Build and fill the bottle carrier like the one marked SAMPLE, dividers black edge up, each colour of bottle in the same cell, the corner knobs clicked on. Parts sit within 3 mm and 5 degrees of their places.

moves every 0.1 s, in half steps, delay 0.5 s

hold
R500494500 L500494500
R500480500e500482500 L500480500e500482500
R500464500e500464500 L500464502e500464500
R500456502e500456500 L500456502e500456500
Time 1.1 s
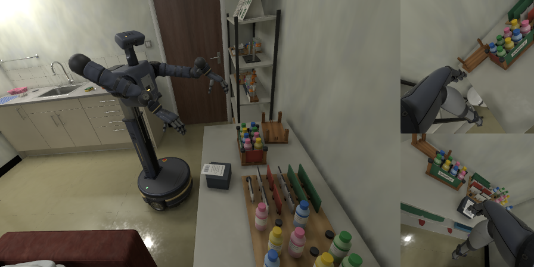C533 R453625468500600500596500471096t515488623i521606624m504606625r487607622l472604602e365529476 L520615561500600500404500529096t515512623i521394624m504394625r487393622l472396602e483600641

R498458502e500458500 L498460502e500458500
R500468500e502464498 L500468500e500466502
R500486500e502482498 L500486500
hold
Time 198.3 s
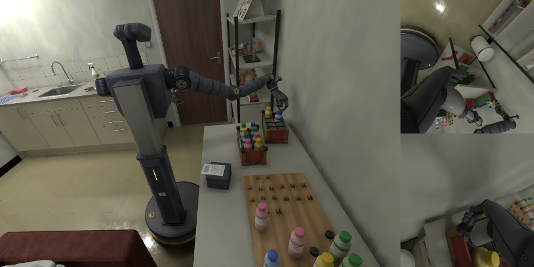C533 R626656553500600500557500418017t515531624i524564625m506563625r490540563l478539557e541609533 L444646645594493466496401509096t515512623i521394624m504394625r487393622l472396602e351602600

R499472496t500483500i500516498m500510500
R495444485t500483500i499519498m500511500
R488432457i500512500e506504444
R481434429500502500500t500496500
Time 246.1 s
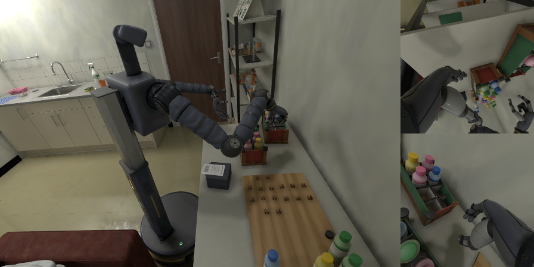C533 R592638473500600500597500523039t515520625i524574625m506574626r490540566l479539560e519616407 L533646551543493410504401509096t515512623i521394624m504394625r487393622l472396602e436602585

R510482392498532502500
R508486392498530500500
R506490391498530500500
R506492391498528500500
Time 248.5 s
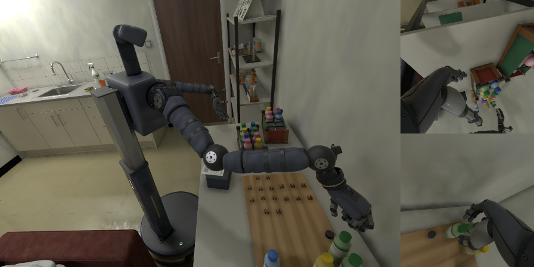C533 R595642335499600501569501428039t515520625i524574625m506574626r490540566l479539560e504605382 L533646551543493410504401509096t515512623i521394624m504394625r487393622l472396602e436601585

hold
hold
R501506504t500507500i500496501m500494500
R501514506i500496501
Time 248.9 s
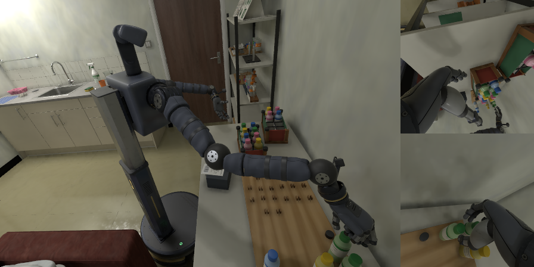C533 R594648330500600500568500427039t515520625i524574625m506574626r490540566l479539560e505605382 L533646551543493410504401509096t515512623i521394624m504394625r487393622l472396602e436601585

R499528506t500507500i500495500m500494500
R500538502t500505500i500493500m500494500
R500528500t500505500i500493500m500494500
Rt500505500i500494500m500494500
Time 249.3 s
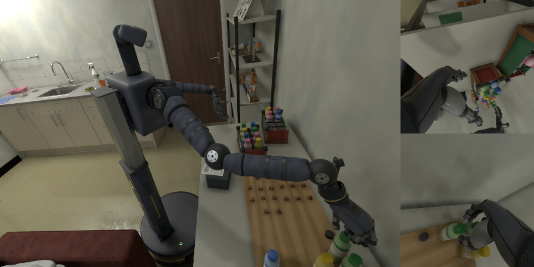C533 R594648330500600500568500427039t515520625i524574625m506574626r490540566l479539560e505605382 L533646551543493410504401509096t515512623i521394624m504394625r487393622l472396602e436601585

Rt500501499i500497499m500498499
Rt501508498i499495499m500496498r500500499l500500499
Rt501516495i499493497m500493496r500500497l500500497
Rt502521493i499491497m500491496
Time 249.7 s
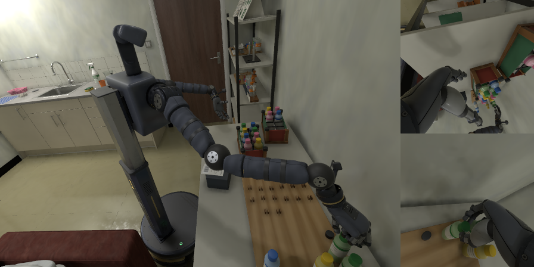C533 R594653331500600500568500427025t515527625i524568626m506567626r490540566l479539560e505607383 L533646551543493410504401509096t515512623i521394624m504394625r487393622l472396602e436601585

Rt502520494i499491497r500500497
Ri498490497r500500497l501501498
Rm499490496l501501498
Rr500500497l501501498
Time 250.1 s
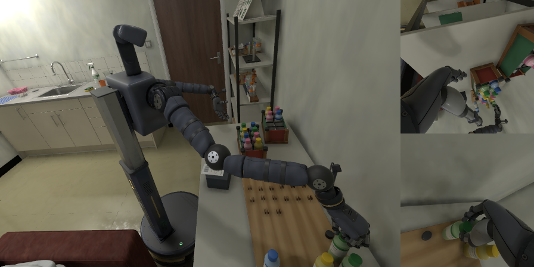C533 R594654331500600500568500427022t515527625i524564626m506565626r490540566l479539560e505607384 L533646551543493410504401509096t515512623i521394624m504394625r487393622l472396602e436601585

Rr500500497l500500498
hold
R500494502m500491497r500501497l500500498
R502472511500498500500
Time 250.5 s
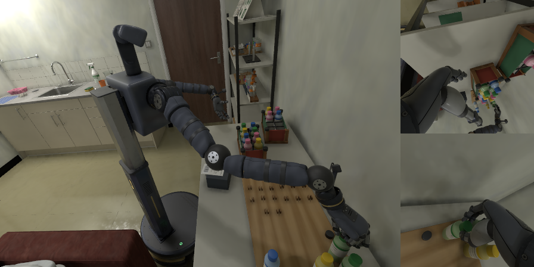C533 R594655331500600500568500427020t515529624i524564625m506564625r490540562l479540556e505607384 L533646551543493410504401509096t515512623i521394624m504394625r487393622l472396602e436601585

R504448523
R509438550500498500500r499501499l500501498
R512440576500496500500
R517452593500494500500
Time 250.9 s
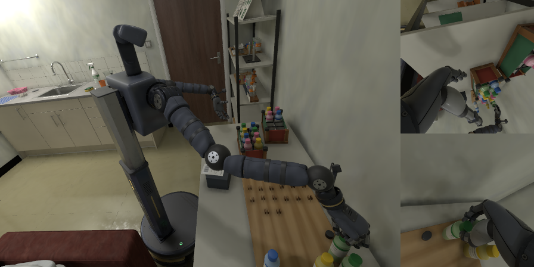C533 R594655331500600500568500427020t515529624i524564625m505564625r490540559l479540554e505607384 L533646551543493410504401509096t515512623i521394624m504394625r487393622l472396602e436601585

R518466601502494500500t501519494r500501499
R515476605502492500500e503508507
R515480605502490500500
R513484606502490500500
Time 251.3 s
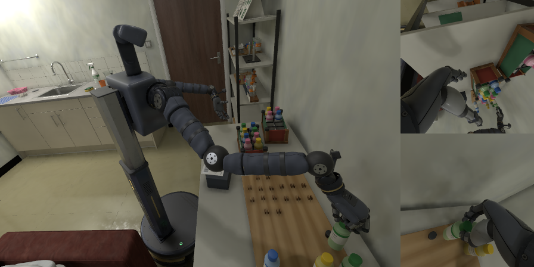C533 R596643341500600500570499429020t515529624i524564625m506564625r490542557l478541551e503608383 L533646551543493410504401509096t515512623i521394624m504394625r487393622l472396602e436601585

R514486608502488500500
R513488606500488500500
R511488606500486500500
R509486605502486500500
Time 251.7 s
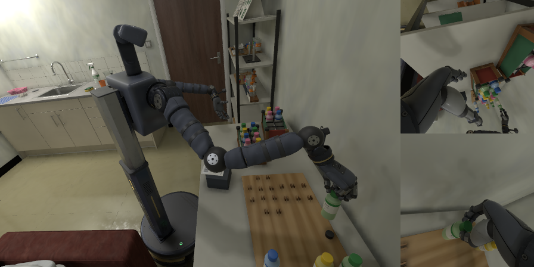C533 R600637363500600500574500433020t515529624i524564625m506564625r490543556l478541551e504611385 L533646551543493410504401509096t515512623i521394624m504394625r487393622l472396602e436601585

R509486605502486500500e524490513
R507486605502484500500
R507486605500482500500
R505486607500480500500
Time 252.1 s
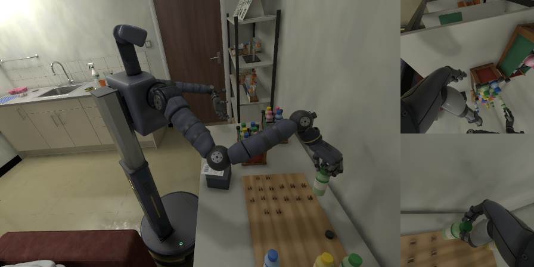C533 R602635384500600499579499438020t515529624i524564625m506564625r490543556l478541551e506612388 L533646551543493410504401509096t515512623i521394624m504394625r487393622l472396602e436601585

R503486606502480500500
R503486606502480500500
R503486606502480500500
R501486606502478500500
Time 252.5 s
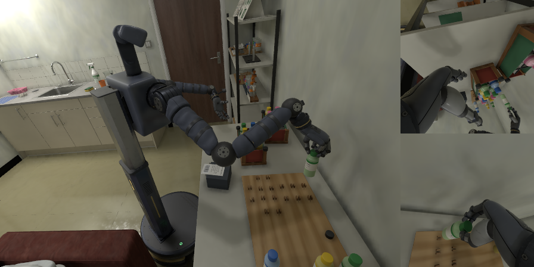C533 R604632410500600499586500450020t515529624i524564625m506564625r490543556l478541551e513610392 L533646551543493410504401509096t515512623i521394624m504394625r487393622l472396602e436602585

R499486606500476500500
R497486605500476498500
R497488605502476498500
R495488605502474500500
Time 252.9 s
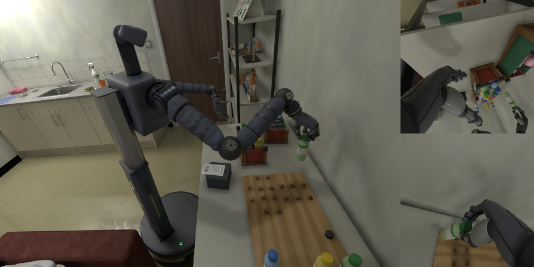C533 R605629431500600500592500462020t515529624i524564625m506564625r490543556l478541551e518609398 L533646551543493410504401509096t515512623i521394624m504394625r487393622l472396602e436602585

R495486605500472500500
R494486607500472500500
R492486606502472500500
R490488606502470500500
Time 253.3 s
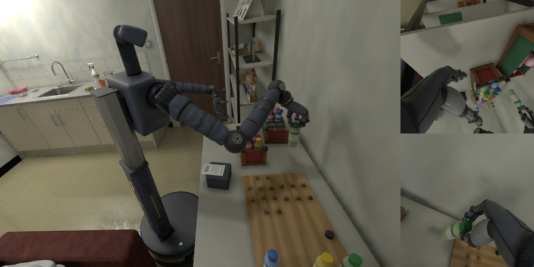C533 R604626457500600500598500481020t515529624i524564625m506564625r490543556l478541551e526611412 L533646551543493410504401509096t515512623i521394624m504394625r487393622l472396602e436602585

R489490604500468498500
R487492603500468498500
R487496605502468500500
R487506605502466500500
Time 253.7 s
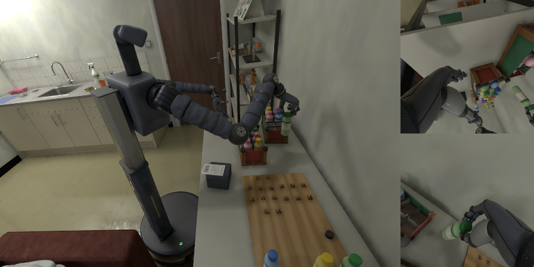C533 R603624478500600500600500499020t515529624i524564625m506564625r490543556l478541551e530611423 L533646551543493410504401509096t515512623i521394624m504394625r487393622l472396602e436602585

R486518597500468500500
R490524565500478498500
R494526531502488498500
R498522510
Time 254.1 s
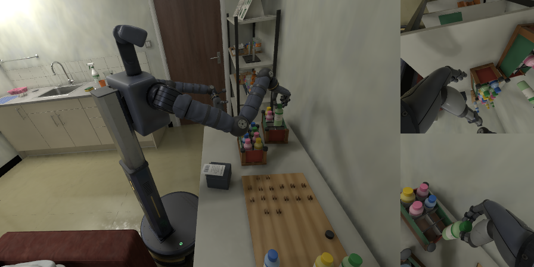C533 R601623501500600500597500523020t515529624i524564625m506564625r490543556l478541551e533610437 L533646551543493410504401509096t515512623i521394624m504394625r487393622l472396602e436602585

R497514506500498500500
R497506506500498500500
R499504504
R500500502
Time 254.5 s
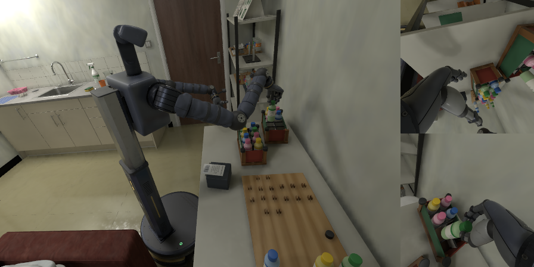C533 R599627519500600499591500542020t515529624i524564625m506564626r490543556l478541551e533610449 L533646551543493410504401510096t515512623i521394624m504394625r487393622l472396602e436602585

hold
hold
hold
hold
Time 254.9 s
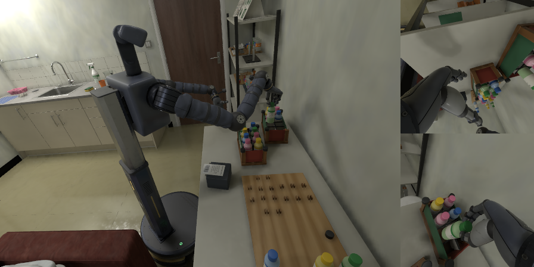C533 R598630520500600500590500544020t515529624i524564625m506564626r490543556l478541551e532611450 L533646551543493410504401509096t515512623i521394624m504394625r487393622l472396602e436602585

R500504500
R502510500
R500522500
R500536500
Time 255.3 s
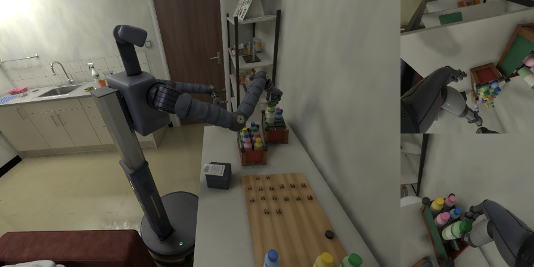C533 R598630520500600500590500544020t515529624i524564625m506564626r490543556l478541551e532612450 L533646551543493410504401509096t515512623i521394624m504394625r487393622l472396602e436602585

R500554500
R500564500
R498564500
R498556500e489514492
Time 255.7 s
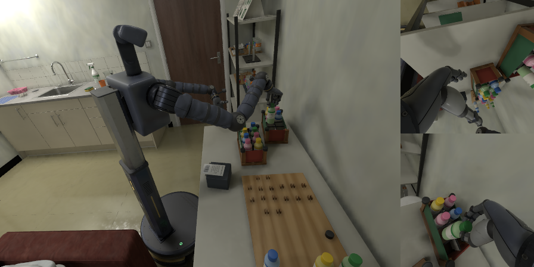C533 R599633521500600500590500544020t515529624i524564625m506564626r490543556l478541551e531612450 L533646551543493410504401509096t515512623i521394624m504394625r487393622l472396602e436602585

R498540500
R500522500
R500508500
hold
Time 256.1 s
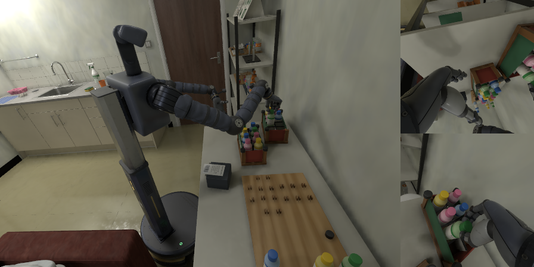C533 R599644521500600500590500544020t515529624i524564625m506564626r490543556l478541551e529616449 L533646551543493410504401509096t515512623i521394624m504394625r487393622l472396602e436602585

hold
hold
R500502500t500510498i499495499m500495499
Rt500499500i500499500m500499500
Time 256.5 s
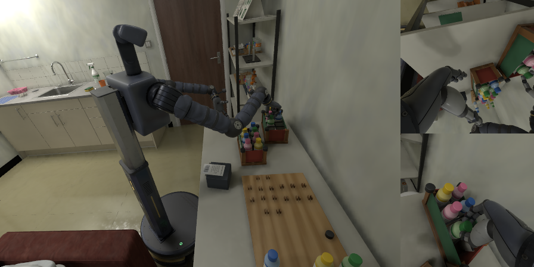C533 R599652521500600500590500544020t515529624i524564625m506564625r490543556l478541551e527618448 L533646551543493410504401509096t515512623i521394624m504394625r487393622l472396602e436601585

Rt500498500i500502500m500502500
Rt500498500i500503500m500503500
Rt500497500i500504500m500504500
Rt500493500i500508500m500508500r500499502l500499501
Rt500493500r500497503l500498505
Rt500495500r500498506l501498505
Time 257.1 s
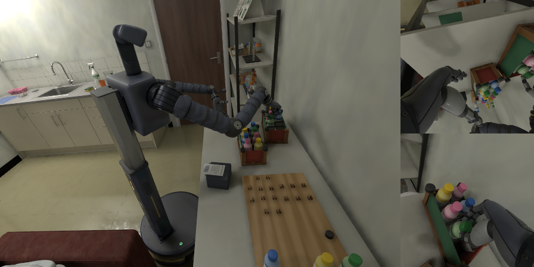C533 R599652521500600500590500544022t515527625i524565626m506565626r490543556l478541551e527619448 L533646551543493410504401509096t515512623i521394624m504394625r487393622l472396602e436601585

Rm501502500r500499504l501498504
Rl501500504
R500484500r500500502l500500504
R498456498r500500502
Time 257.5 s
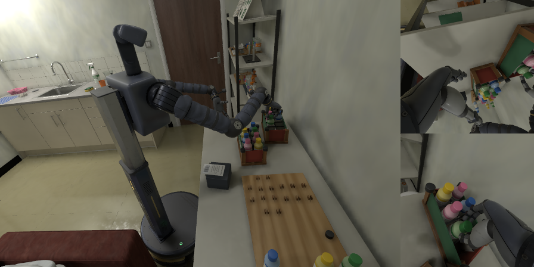C533 R599653521500600500590500544036t515521625i524572626m506572626r490541557l478540552e527619448 L533646551543493410504401509096t515512623i521394624m504394625r487393622l472396602e436601585

R499432482r500500502
R500422455500502500500r500500502
R499426431500504500500r500500502
R500440414500504500500r500500502
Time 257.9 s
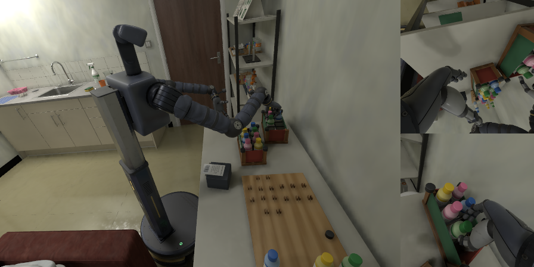C533 R599652521500600500590500544039t515519625i524574626m506574626r490540562l479539557e527619448 L533646551543493410504401509096t515512623i521394624m504394625r487393622l472396602e436601585

R499456404500506502500
R500466400500508502500
R499472398500508500500
R499478396500508500500
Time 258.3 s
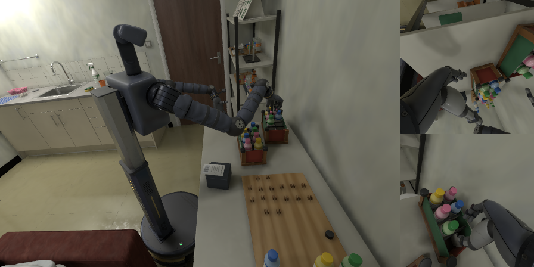C533 R599636512500600500590500543040t515519625i524574626m507574626r490540565l478539560e530615441 L533646551543493410504401510096t515512623i521394624m504394625r487393622l472396602e436601585

R499482394500510502500
R499488394500512502500
R499492394500514500500
R499496394500514500500
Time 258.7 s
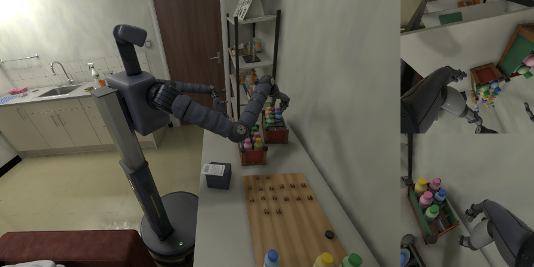C533 R599628493500600500592500539040t515519625i524574626m507574626r490540566l478539560e530613429 L533646551543493410504401509096t515512623i521394624m504394625r487393622l472396602e436601585

R499500394498516502500
R499504394498516502500
R499510394500518500500
R499516396500518500500
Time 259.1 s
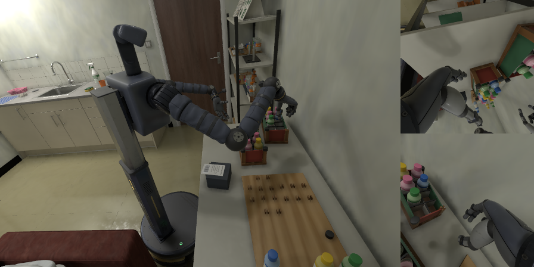C533 R599625470500600501595500531040t515519625i524574626m507574626r490540566l478539560e526610411 L533646551543493410504401509096t515512623i521394624m504394625r487393622l472396602e436601585

R499520396498520500500
R499522396498522500500
R499528398498522502500
R501532398500522502500
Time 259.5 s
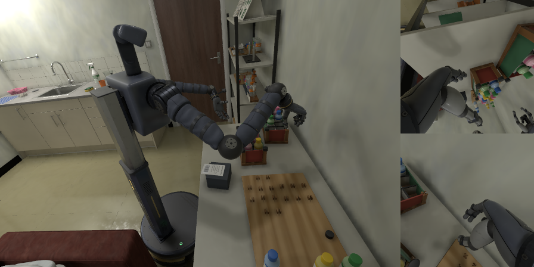C533 R599625446500600500598500519040t515519625i524574626m507574626r490540566l478539560e518607396 L533646551543493410504401509096t515512623i521394624m504394625r487393622l472396602e436601585

R500536400500522500500
R498538402498522500500
R500542402498524500500
R499546404498526500500
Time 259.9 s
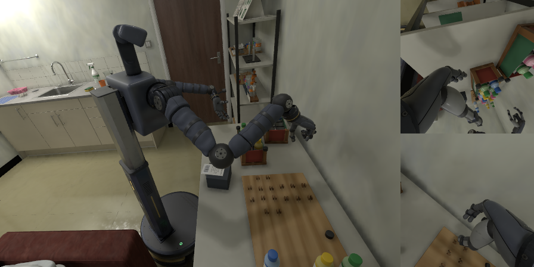C533 R599630423500600500600500504040t515519625i524574626m507574626r490540566l478539560e508610389 L533646551543493410504401509096t515512623i521394624m504394625r487393622l472396602e436601585

R499550408498526500500
R499552408498524500500
R498556410500524500500
R500556413500526500500
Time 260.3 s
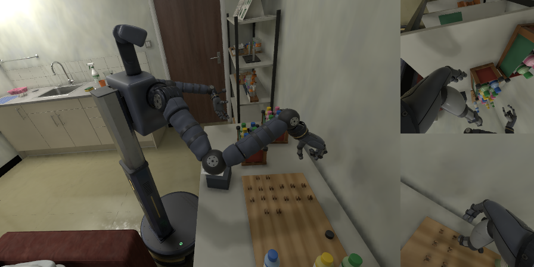C533 R599638401500600500599500487040t515519625i524574626m507574626r490540566l478539560e501615387 L533646551543493410504401509096t515512623i521394624m504394625r487393622l472396602e436601585

R500560414498526500500e502500500
R499564416498526500500e508498501
R501566419498526500500
R502568423498526498500
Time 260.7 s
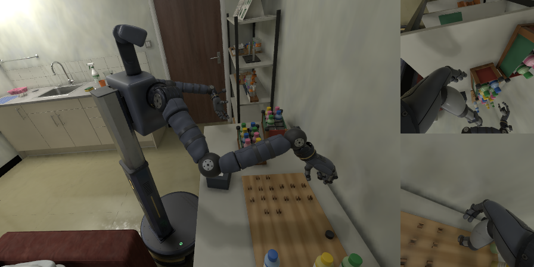C533 R599651378500600501594500466040t515519625i524574626m507574626r490540566l478539560e497619387 L533646551543493410504401509096t515512623i521394624m504394625r487393622l472396602e436601585

R500564435498522498500
R499556451498516500500
R501536472500510500500
R502514490
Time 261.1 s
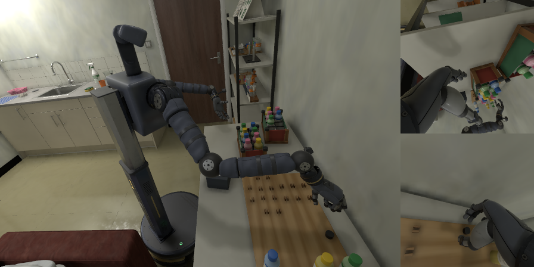C533 R598665359499600500585501448040t515519625i524574626m507574626r490540566l478539560e499618387 L533646551543493410504401509096t515512623i521394624m504394625r487393622l472396602e436602585

R500500498498502500500
hold
hold
R499512504t500506500i500494500m500494500
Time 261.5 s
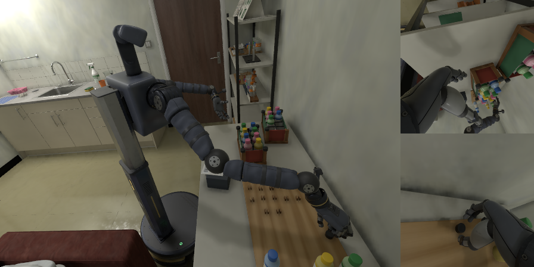C533 R598676348500600500578501438040t515519625i524574626m507574626r490540566l478539560e504617390 L533646551543493410504401509096t515512623i521394624m504394625r487393622l472396602e436602585

R501522506
R501524504i500494500m500494500
R500518500500500498500t500505500i500494500m500494500
R498510500t500505500i500494500m500494500
